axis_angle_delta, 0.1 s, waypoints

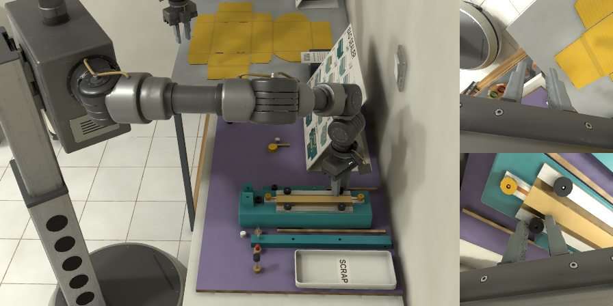R 576 -488 896, 0 0 -100, -98 -21 0, 26. L 511 340 985, 0 0 -100, 99 11 0, 28. Base. Camera -154 -1331 1973, 33 68 -65, 88 -48 -6

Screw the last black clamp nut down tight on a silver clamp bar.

right position: 0.0 0.0 0.1; rotation: 0.43 -0.38 -0.81 0.9; gripper: 0.0
left position: 0.0 0.1 -0.1; rotation: -0.48 -0.10 0.87 0.8
base: 0.0 0.0 0.1
